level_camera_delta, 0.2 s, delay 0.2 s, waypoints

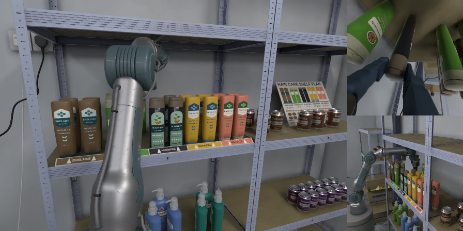R -226 113 895, -65 73 21, -30 0 -95, 39. Base. Camera 1333, 0 22 98, 100 -1 0

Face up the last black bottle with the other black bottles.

R500493500501500502461 B500500500
